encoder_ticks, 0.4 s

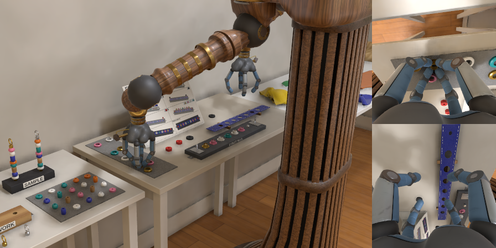R joints 72 103 -129 120 81 -50 -81, 494 -450 139, 0 0 -100, -62 79 0, 96, tips 0 -58 179, 58 0 178, 0 58 178, -58 0 178. L joints 74 72 -121 113 60 -71 -98, 511 362 24, 0 0 -100, 84 54 0, 17, tips 0 19 180, 20 0 179, 1 -17 180, -18 0 179. Torso joints 480. Base. Camera -726 1727 942, 55 -75 -38, -81 -59 1
2865,3220,580,3416,2975,1480,1123,96,0,-58,179,58,0,178,0,58,178,-58,0,178,2886,2869,676,3338,2730,1241,937,17,0,19,180,20,0,179,1,-17,180,-18,0,179,480,0,0,2048

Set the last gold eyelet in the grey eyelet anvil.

2865,3221,580,3417,2974,1480,1124,96,0,-57,179,58,0,178,0,58,178,-58,0,178,2890,2889,696,3373,2748,1219,951,2,0,12,176,11,0,175,0,-9,175,-9,0,175,480,0,0,2048
